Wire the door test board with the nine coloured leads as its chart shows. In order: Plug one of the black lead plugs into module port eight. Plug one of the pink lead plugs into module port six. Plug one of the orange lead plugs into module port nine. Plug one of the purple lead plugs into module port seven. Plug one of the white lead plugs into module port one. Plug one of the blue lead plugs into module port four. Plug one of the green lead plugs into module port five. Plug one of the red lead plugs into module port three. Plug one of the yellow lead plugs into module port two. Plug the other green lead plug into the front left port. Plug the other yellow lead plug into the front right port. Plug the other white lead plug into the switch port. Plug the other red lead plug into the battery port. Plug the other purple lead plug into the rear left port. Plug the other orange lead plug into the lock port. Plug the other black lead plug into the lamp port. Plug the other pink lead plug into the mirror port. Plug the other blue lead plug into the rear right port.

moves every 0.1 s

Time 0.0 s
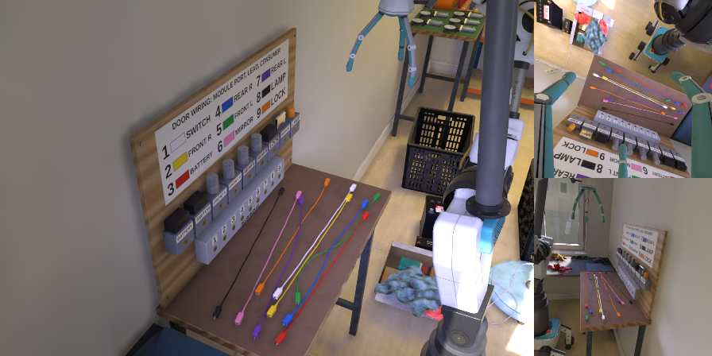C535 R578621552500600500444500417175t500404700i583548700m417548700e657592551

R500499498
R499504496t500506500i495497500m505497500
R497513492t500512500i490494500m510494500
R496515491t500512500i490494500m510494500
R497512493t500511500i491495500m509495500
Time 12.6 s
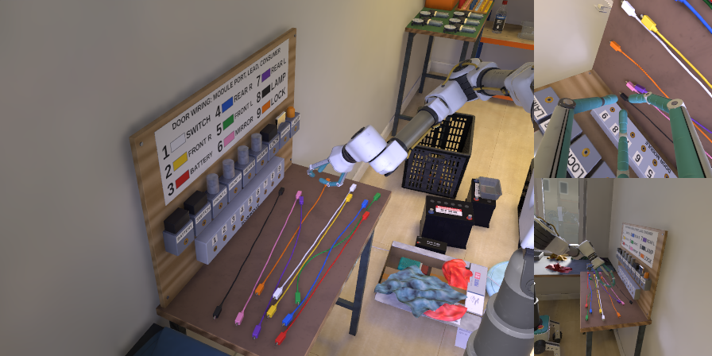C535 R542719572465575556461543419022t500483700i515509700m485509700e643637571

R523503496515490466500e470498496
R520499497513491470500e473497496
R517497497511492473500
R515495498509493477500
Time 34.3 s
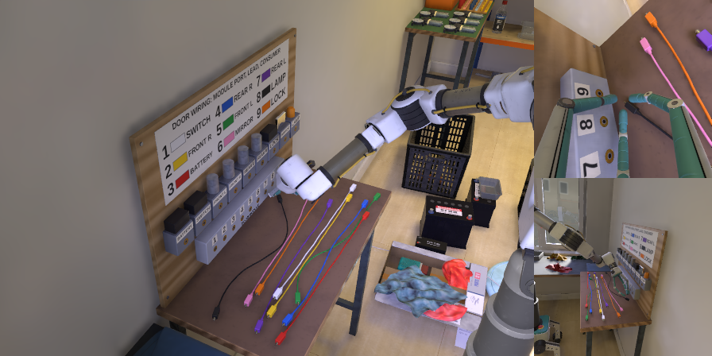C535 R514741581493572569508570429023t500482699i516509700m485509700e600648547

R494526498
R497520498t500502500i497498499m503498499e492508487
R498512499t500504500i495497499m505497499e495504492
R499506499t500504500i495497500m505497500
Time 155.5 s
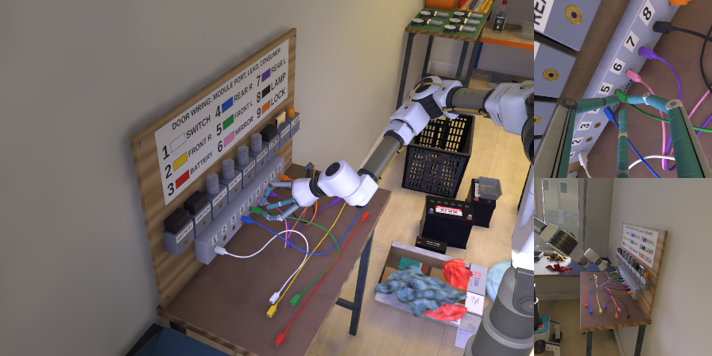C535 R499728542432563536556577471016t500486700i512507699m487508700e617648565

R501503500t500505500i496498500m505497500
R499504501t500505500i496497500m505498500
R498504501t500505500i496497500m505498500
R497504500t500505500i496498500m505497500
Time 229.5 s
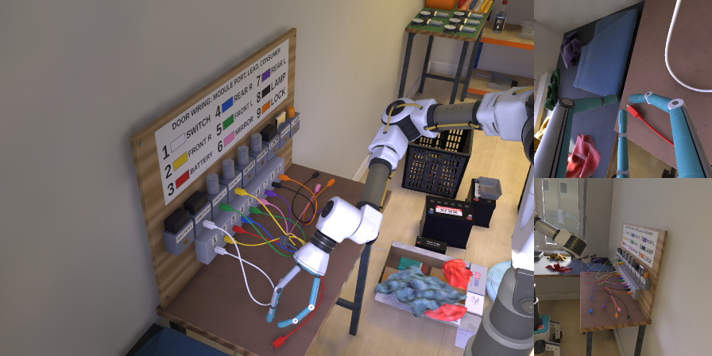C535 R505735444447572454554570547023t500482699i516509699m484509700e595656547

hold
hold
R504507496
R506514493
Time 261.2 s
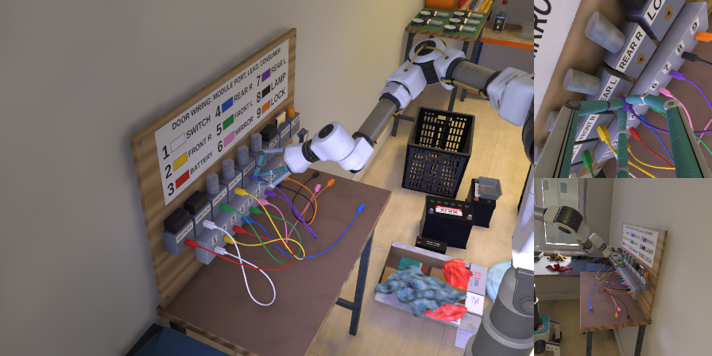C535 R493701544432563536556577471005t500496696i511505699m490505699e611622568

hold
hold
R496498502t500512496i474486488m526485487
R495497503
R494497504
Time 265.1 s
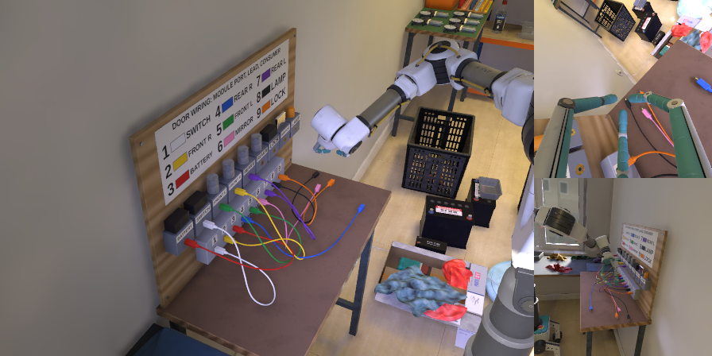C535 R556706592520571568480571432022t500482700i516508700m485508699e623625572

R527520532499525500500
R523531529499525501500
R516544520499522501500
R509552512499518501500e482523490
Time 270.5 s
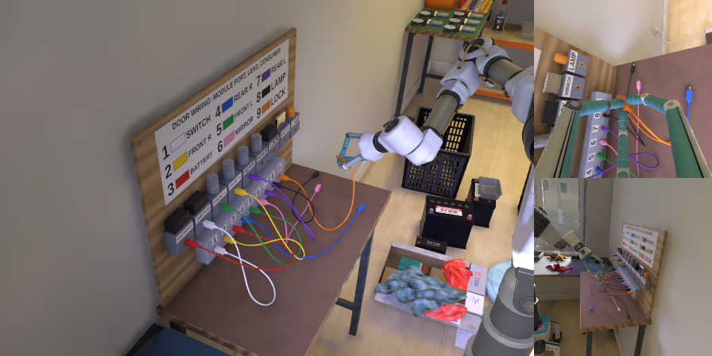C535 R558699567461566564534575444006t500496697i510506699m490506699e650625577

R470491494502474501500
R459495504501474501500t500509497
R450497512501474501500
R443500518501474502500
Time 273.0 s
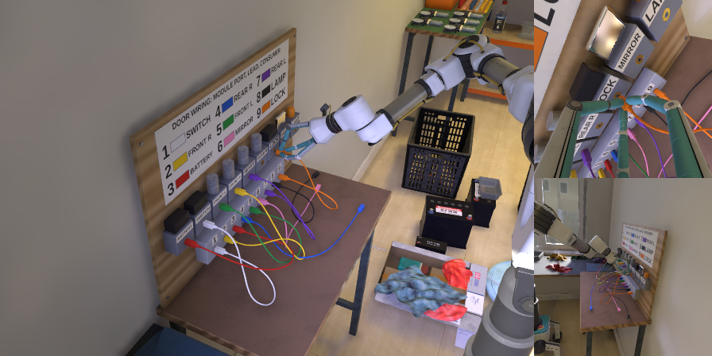C535 R513701579433565535558576470006t500495698i510507699m489507699e644622577

R494498502
hold
hold
hold
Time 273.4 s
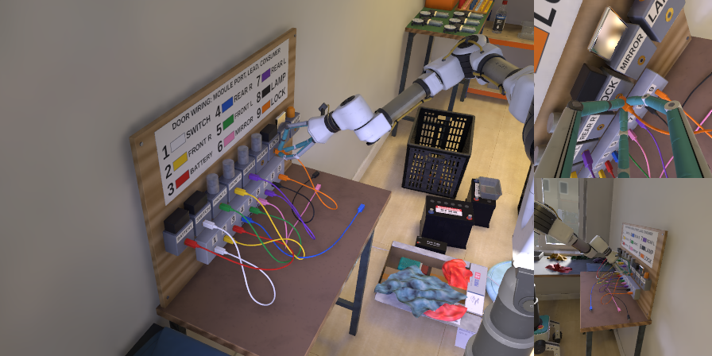C535 R512700580433565535558576470007t500497698i510508699m489508699e643622577

hold
R497498501
R495498502
R493497503
R492497503
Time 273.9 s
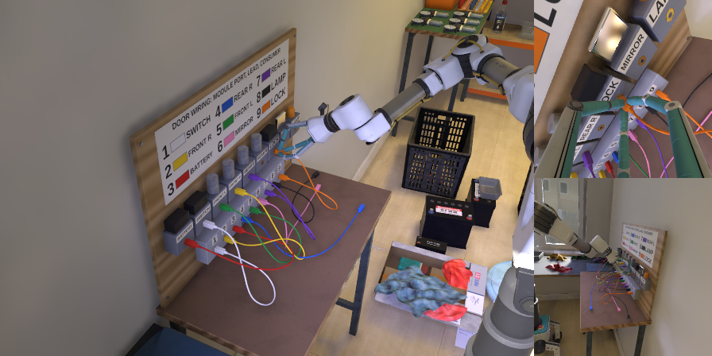C535 R512700580433565535558576470007t500497697i510508699m489508699e643622577

R492497503
R493498503
hold
hold
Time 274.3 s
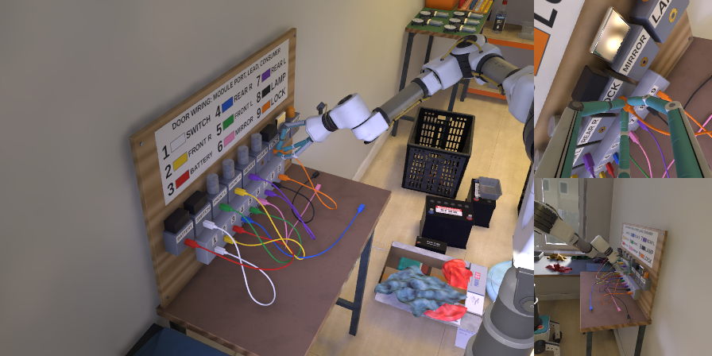C535 R510700581433565535558576470007t500498697i510509699m489509699e642622577

hold
R498498500t500501500i484494494m517494494
R502496498t500499500i500499500m500499500
R508489496500501500500i501500500m499500500e508495501
R516480493500503500500t500498500i501500500m499500500e516491502
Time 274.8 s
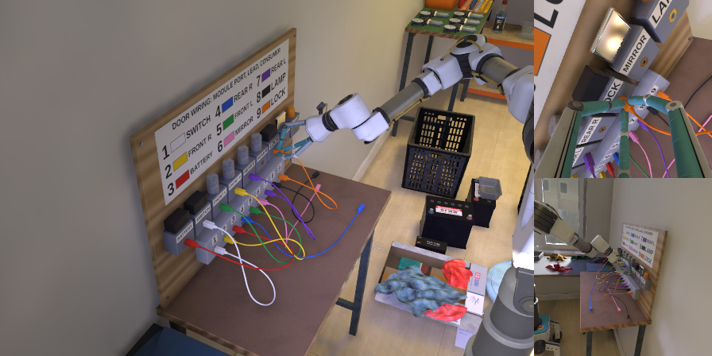C535 R511700581433565535558576470010t500497697i512510700m487510699e643622577

R532475490500509499500t500497500i501501500m499501500e521491502
R547477489499516499500t500497500i502502500m499501500e524495502
R550486494499521499500t500490501i504501500m496501500e519499501
R546495502499524499500t500489502i503499500m497500500e512499501
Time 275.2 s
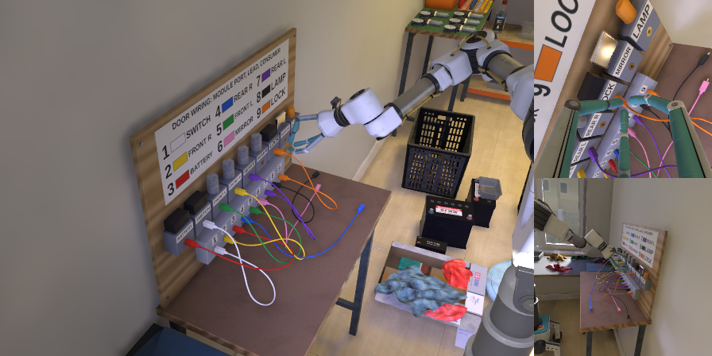C535 R522693579438566543554575462016t500492697i514511699m485511699e649620577

R536504512499526499500t500491502i501498500m499498500e500502500
R527509520499526498500t500496501
R521511526499526498500i500499500
R518513529499526498500t500499500
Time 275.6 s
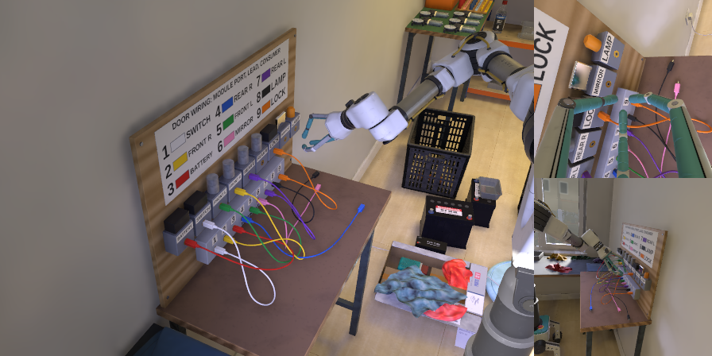C535 R533695585453567557543574448022t500483699i515509699m484509699e648620577

R517514530499526499500
R517515531499526499500
R517515530499526499500
R517515531499526499500
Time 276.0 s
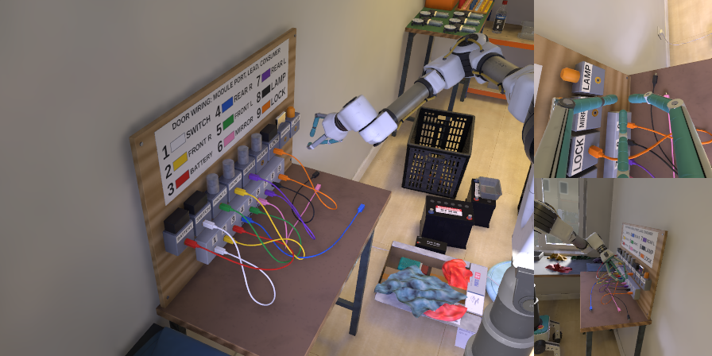C535 R540701596471569566528572437023t500482699i515509699m484509699e642622577

R516514531499526500500
R516514532499526500500e481504497
R516515531498526500500e478503496
R515518531498526500500
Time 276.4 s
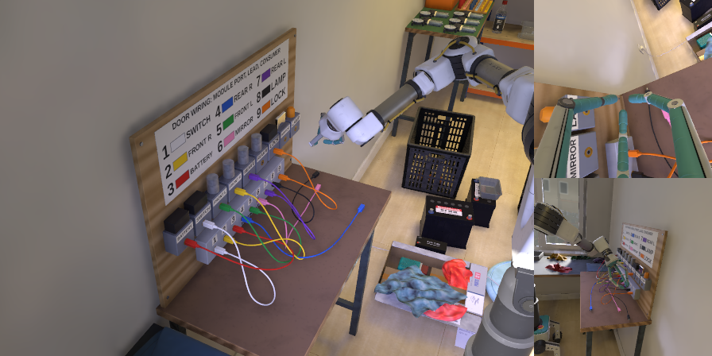C535 R546706606490570571509571431023t500482699i515509699m484509699e636623576

R513528527498526500500
R511540523499525500500
R507552515499522500500
R503557508499519500500
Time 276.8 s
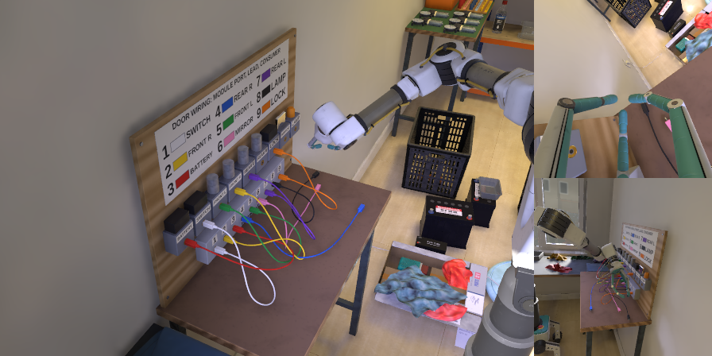C535 R551717614510571569490570429023t500482699i515509699m484509699e627627573

R501551503499514500500
R500540500500510500500
R501524499
hold
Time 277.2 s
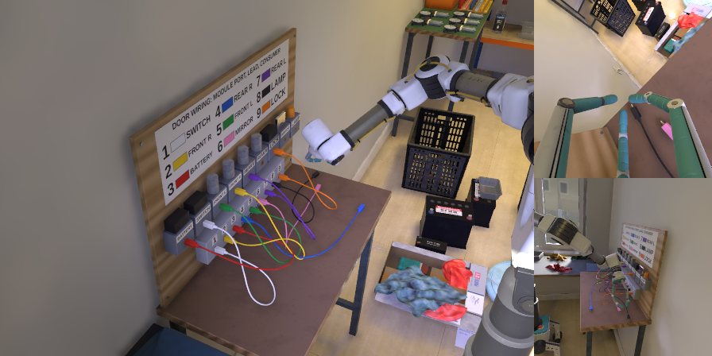C535 R551731615519572567481570431023t500482699i515509699m484509699e619635569

hold
hold
hold
R494507500e490503495
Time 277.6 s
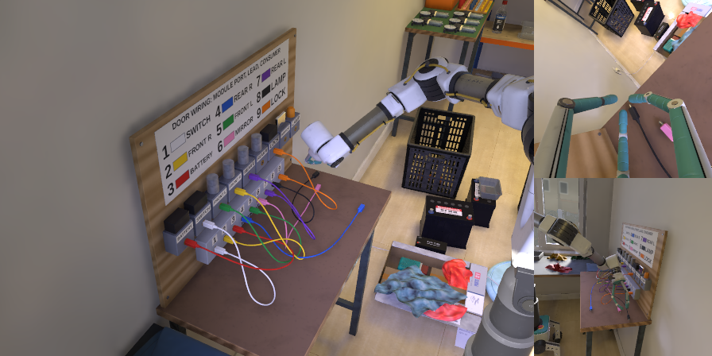C535 R552733615519572567480570431023t500482699i515509699m484509699e618636569

R489516502
R483525504500501500500
R481530505
R483531503
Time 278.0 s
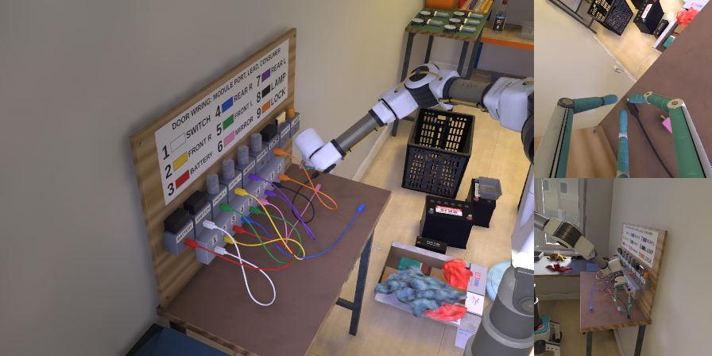C535 R547739616520572567480570431023t500482699i515509699m484509699e612639565

R488529502
R493522501
R496517500t500502500i498499500m502499500
R499510499t500504500i496498500m504498500
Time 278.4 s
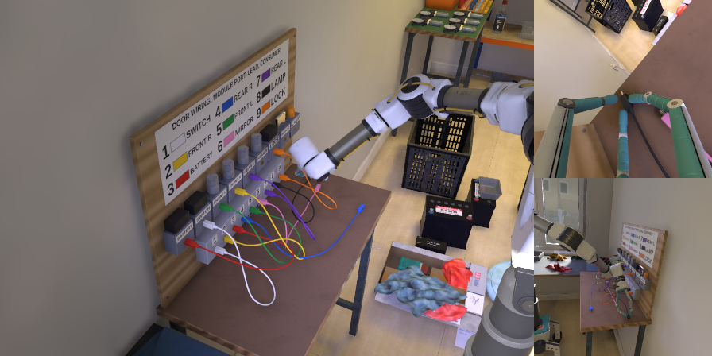C535 R544748617520572567480570431020t500484699i514508699m485509699e607645561

R500506499t500504500i496498500m504497500
R500502499t500504500i496498500m504497500
R501501499t500504500i500501500m500501500
R501501499t500504500
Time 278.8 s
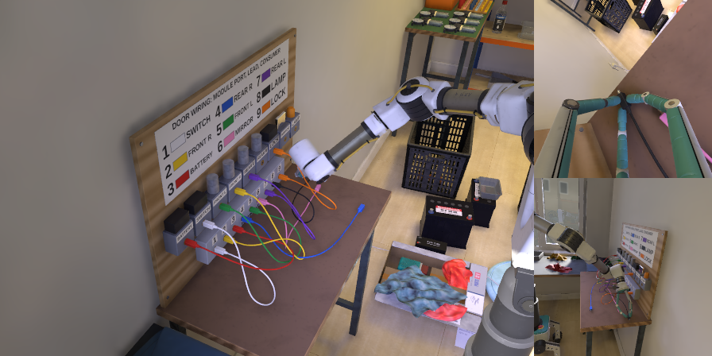C535 R544749617520572567480570431014t500488699i513506700m487506700e606646560

Rt500501500
Rt500506498i489495497m511495497
Rt500513494i480490492m521490492
Rt500520492i473486488m527486488
R501500499t500519492m526488488
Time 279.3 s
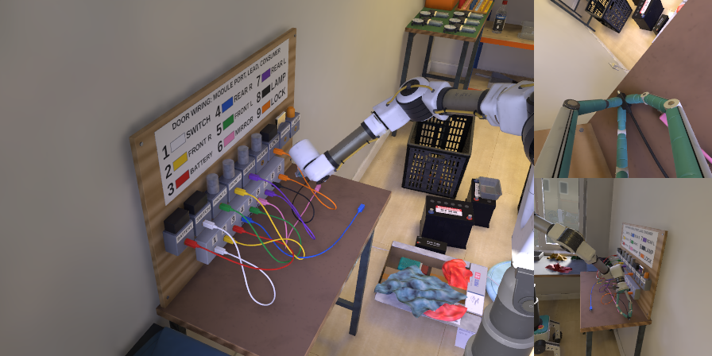C535 R544749617520572567480570431008t500492698i512504699m490503699e606647560

Rt500516494i473487488
Rm525490489
Ri472487487
hold
R501500499
R503491498499498501500t500514495m526491488
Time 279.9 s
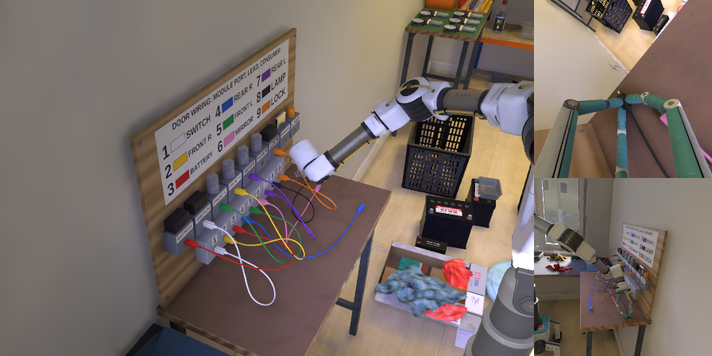C535 R544749617520571567480570432007t500493697i512504699m490503699e606647560

R505479496499497501500
R512461493500493500500e528471524
R518444489501489500500e540461530
R525435486501485500500t500511496i471487487m527490488
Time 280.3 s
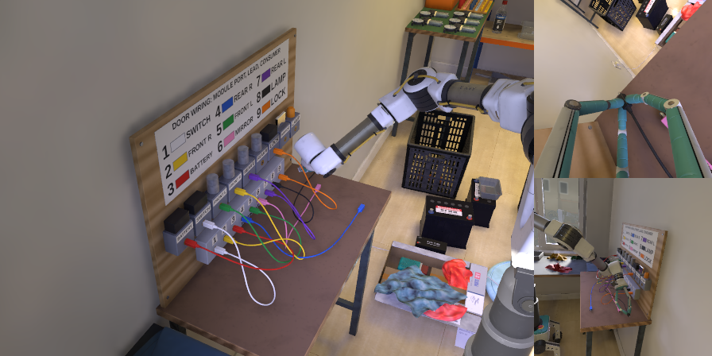C535 R545743617517572568482570430006t500495696i512504699m490504699e613640566

R529431483501482500500
R533435480502480500500
R534441478502478500500i470488486m527491487
R534451477502476500500
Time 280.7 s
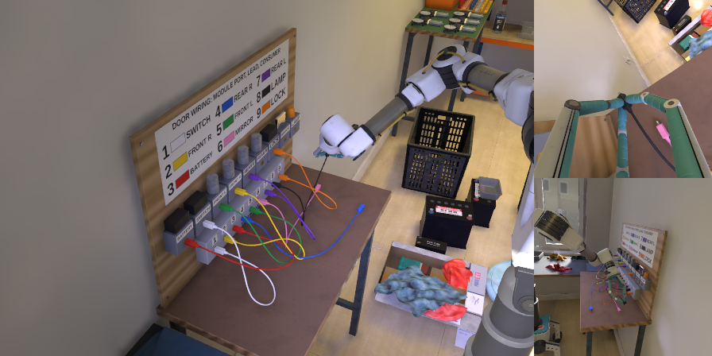C535 R553723612503571571496571429006t500495696i512504699m491504699e634628575

R533460476502475500500i470489487
R533467476503475500500
R532471475503475500500
R533473476503475500500t500510497i470490487m528492488
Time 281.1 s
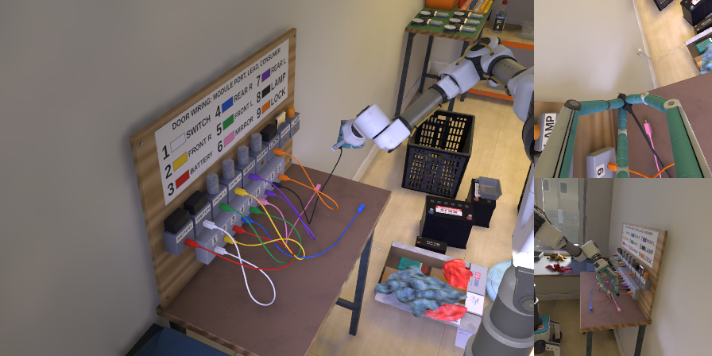C535 R563709605482569570517573433006t500495696i512505699m491504698e657624577

R532474476502474501500
R528475479502474501500
R522477483502474501500
R508480491502474501500
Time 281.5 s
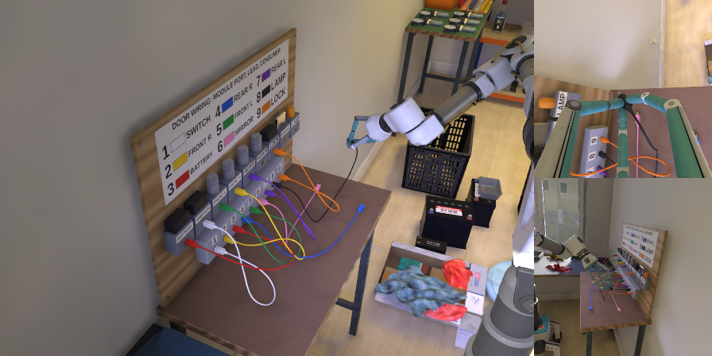C535 R570702598463567564534574442006t500496697i512505699m491505699e680622574

R494484499502474501500
R476489510502474502500
R461494519502474502500t501508497i469491486m529491487
R449498526502475502500
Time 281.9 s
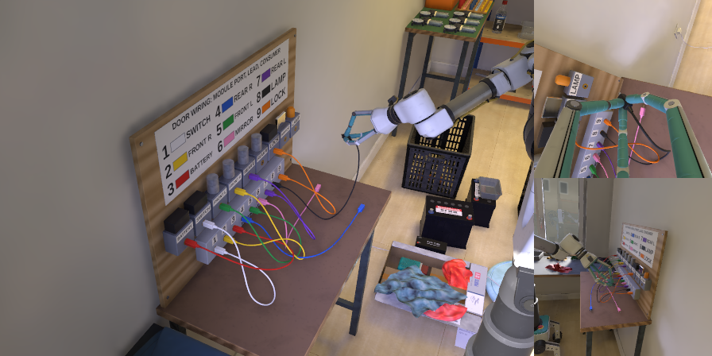C535 R565698599446565552547576455006t500496697i512505699m491505699e689621571

R441500531502477502500
R439502532501480502500m528492487
R440503531501484502500
R450503525500489502500
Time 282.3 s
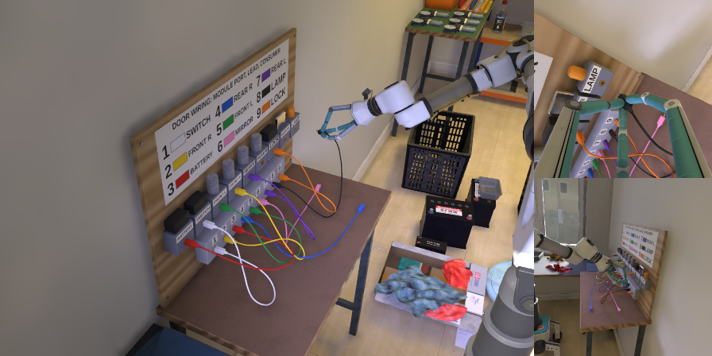C535 R546699608434564539555577467006t500496697i512505699m491505699e679621574

R461502519t501507498m529492487e465501508
R476501511t501507498i468491486e477499505
Rt501507498
R496498501501500500500t501507498
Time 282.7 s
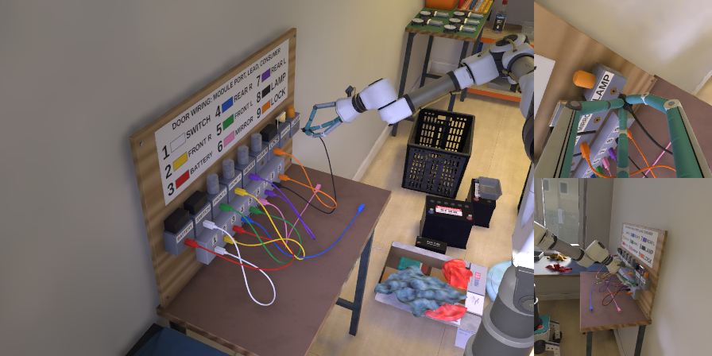C535 R535701613431563536556577470006t500495697i512505699m491505699e670621576

R499498500t501506498
R500498499t501506498i468492486
Rt501506498
Rt501506498
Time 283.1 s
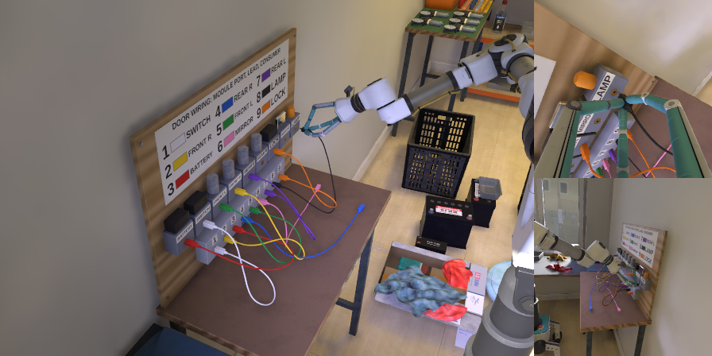C535 R535700613431563536556578471006t500495697i512506699m491505699e669621576

R500498499500496500500t501506498
R500498500500492500500t501506498m529493487
R499499501501488500500t501505498i467492485
R499499501501486500500t501505498
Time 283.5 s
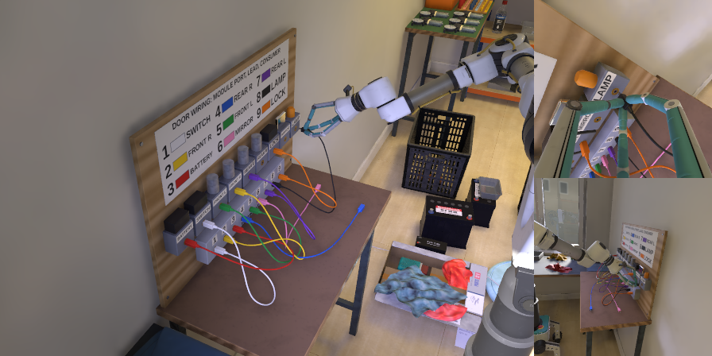C535 R534701613429563532558578474006t500495697i512506699m491505699e670621576

R496499502501489500500t501505498
R493498503t501505499
R491497503t501504499
R492498503t501504499
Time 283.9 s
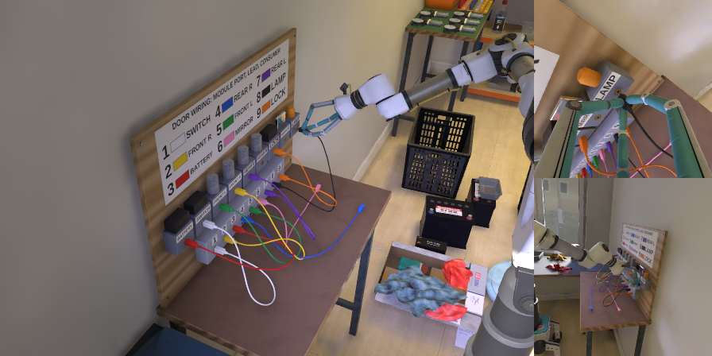C535 R532701614427563525560578481006t500495697i512506699m491505699e669621576

R493498503t501505499
R494498502t501504499
Rt501504499
Rt501504499
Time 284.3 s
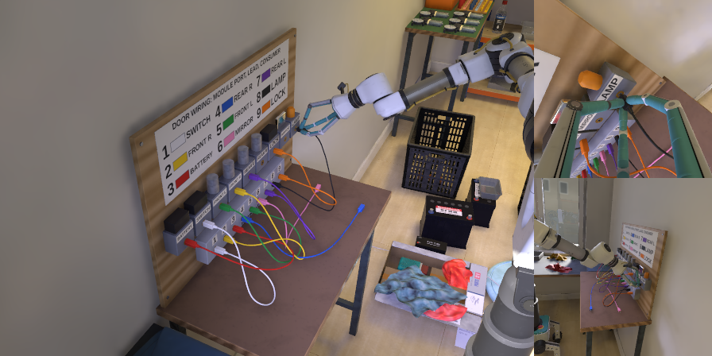C535 R531701615427563525560578481006t500496697i511507699m490506699e667621576

Rt501503499
Rt501503499m530493487
Rt501503499
Rt501503499
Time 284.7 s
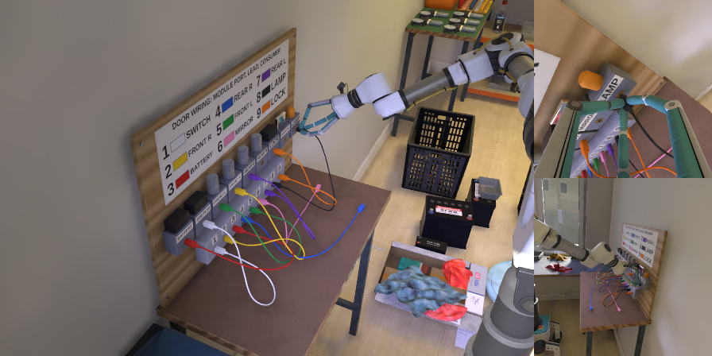C535 R531701615427563525560578481006t500496697i511507699m490507699e667621576

Rt501503499
R496498501t501503499
R494497502t501503499
R493497502t501503499
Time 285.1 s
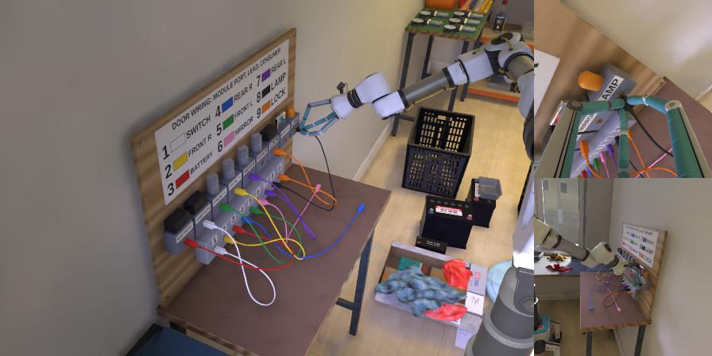C535 R530701615427563525560577480006t500497697i511508699m490508699e666621577

R492497503t501502499
R492497503t501502500m531491487
R491497503t501501500
Rt501501500
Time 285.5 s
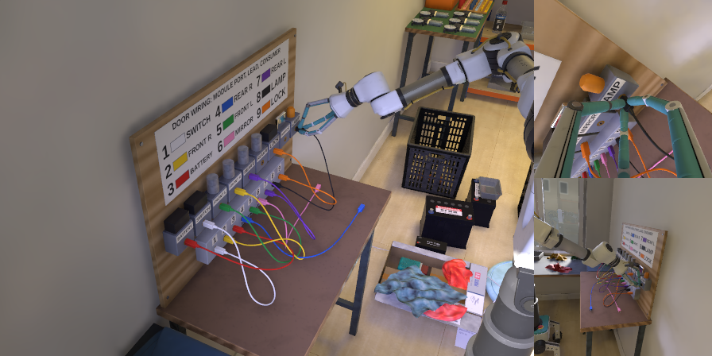C535 R529700616427563525560577480007t500498697i510509699m489509699e665620577

Rt501502499i469488485
Rt501501500
Rt501501500
Rt501501500
Rt501501500
Ri473490488m526490489
R498498499i488496496m512497496
R501498498t500499500i500500501m500500501
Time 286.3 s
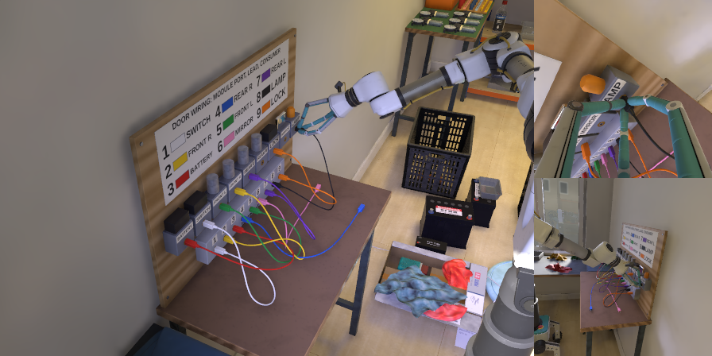C535 R529700616427563525560577480008t500498697i511510699m489509699e664620577

R506491495500501500500i501500500m499501500
R513482491500503499500t500497500i501500500m499501500
R521477484499509499500t500497500i501501499m499501499
R530477477499516499500t500494500i503502499m497502499
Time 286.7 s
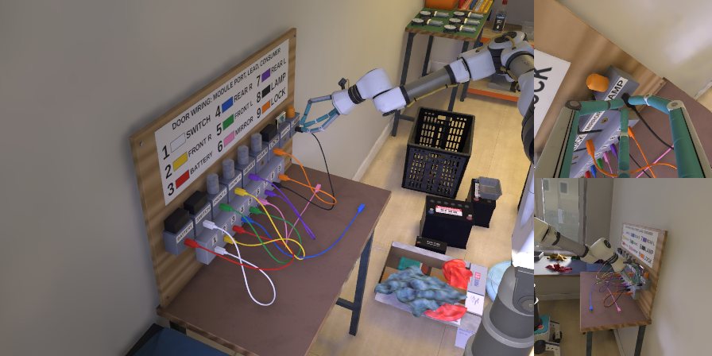C535 R532696614429564528560577477013t500495697i513511699m487510699e668620576

R532483473499522499500t500490502i503501500m497501500
R529489473499525499500t500490502i502499500m498499500
R522496475499527499500t500493502i500497501m500498501
R516501477499527499500
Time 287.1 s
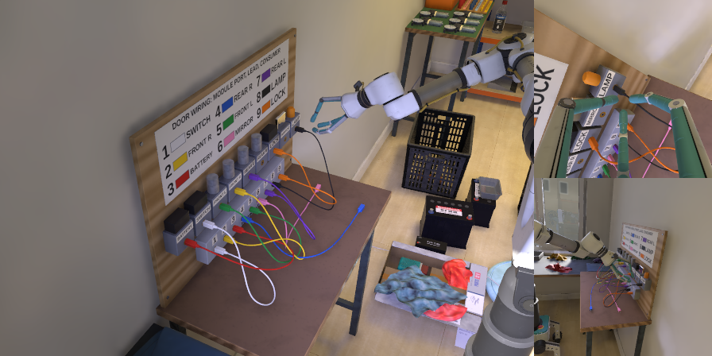C535 R541693608437565543554576463022t500484699i516510699m485510699e674620575

R509507478499527499500t500498501
R504512479499527499500
R499514480499527499500e449498506
R498516481499527498500m499500500e445498504
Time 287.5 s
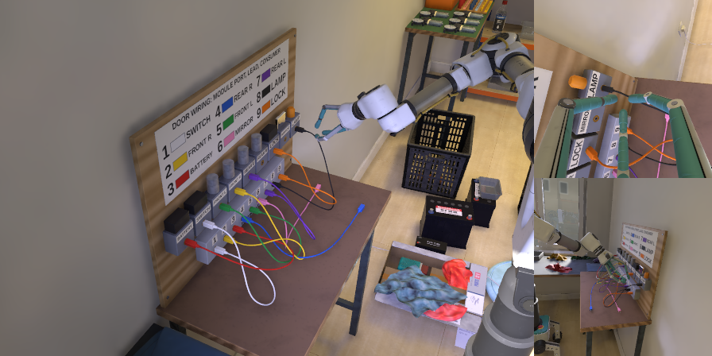C535 R544698602455567559540574446022t500482700i515509700m485509700e663621577

R497516482499527498500
R497516482499527499500
R497517482499526499500
R497517482499526499500
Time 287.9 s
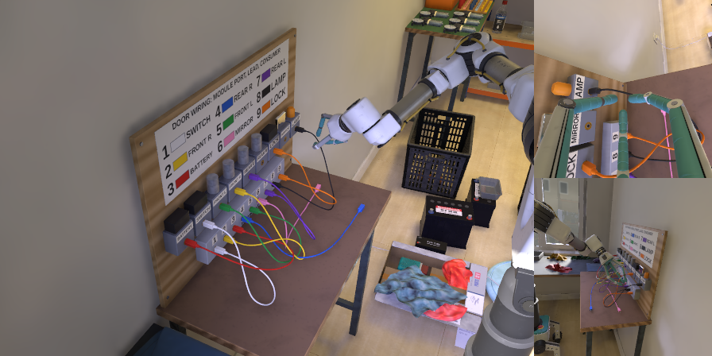C535 R544703598474568568524573436023t500482700i515509700m484509700e645621577

R497517482498527499500
R496517482498527499500
R496520484498527500500
R496524485499527500500
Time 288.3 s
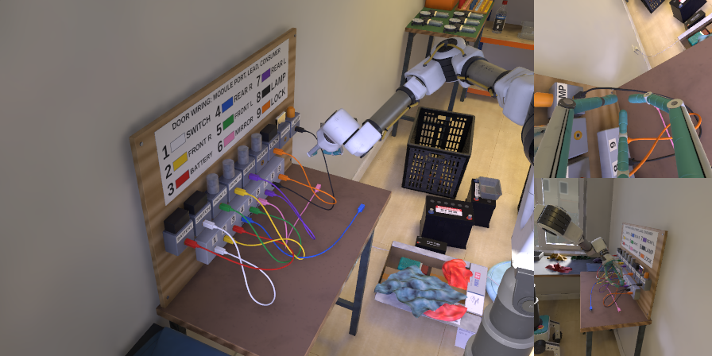C535 R544709593495570571505572430023t500482700i515509700m484509700e628624574

R497534488499526500500
R497542491498526500500
R497551495498526500500e458528477
R497555497498525500500e461530475
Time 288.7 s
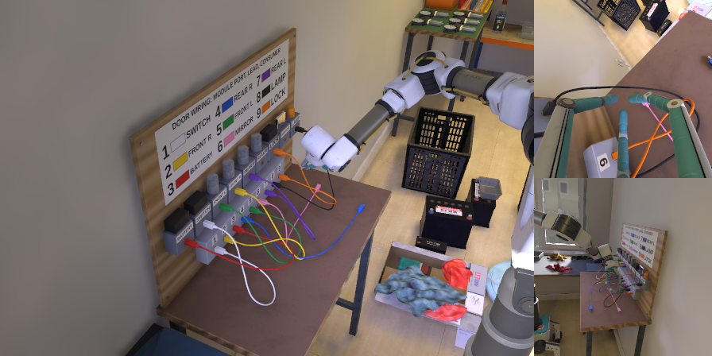C535 R544721591512571570488571430023t500482700i515509700m484509700e614631568

R498550498499521501500
R499540498499516501500
R500525499499510501500
hold
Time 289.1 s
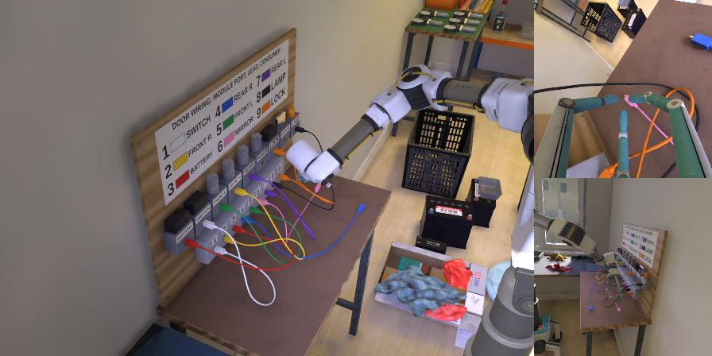C535 R545735591526572564473570433023t500482700i515509700m484509700e605639562

R501504499500502500500
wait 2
R500499499
hold
Rm501500500
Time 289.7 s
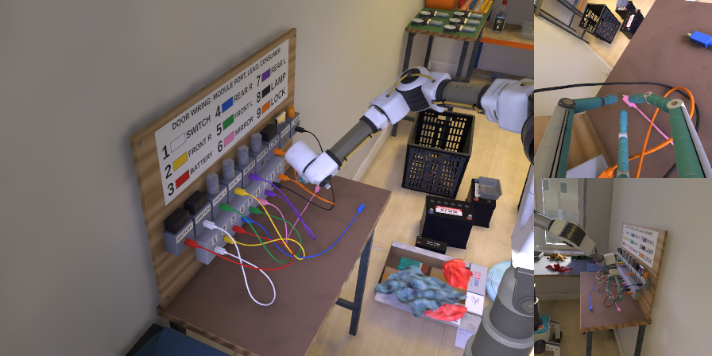C535 R544736591527572564473570434023t500482700i515509700m484509700e604640561

hold
R501504503
R501510508
R501518512
R501523514
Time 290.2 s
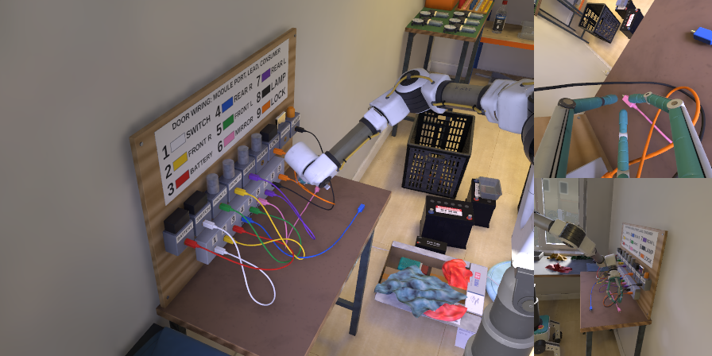C535 R545739593527572564473570434022t500482700i515509700m485509700e604641560

R500524512
R500523509m499500499
R500519505
R501515503t500502500i498499500m502499500
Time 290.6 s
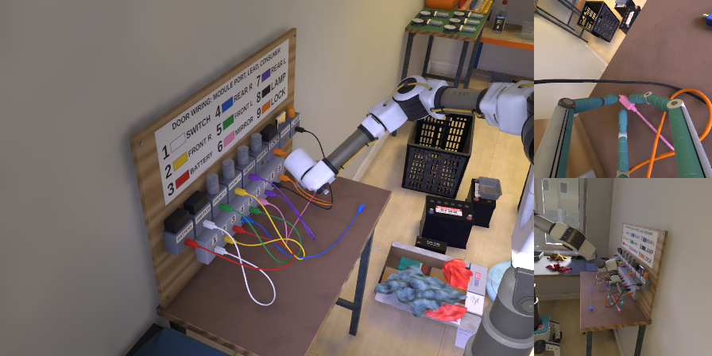C535 R544746596527572564473570434022t500482700i515509700m484509699e603645558

R501510501t500505500i495497500m503499501
R501506500501501500500t500505500m503499501
Rt500505500i495497500m504498500
R501502499t500505500i499500500m500501500
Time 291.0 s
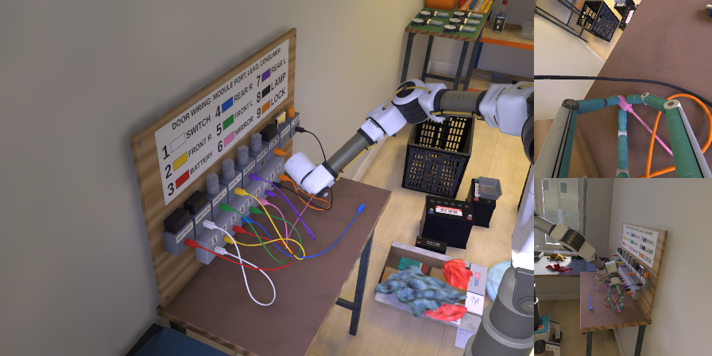C535 R544749597527572564472570434014t500487700i512506700m487506700e602647557

Rt500505500
R501501499500500500500t500506497i490496496m509496497
R501501499t500508497i488495496m511495497
hold
Rt500508497i488495496m512495496
Rt500510496i486494495m513494495
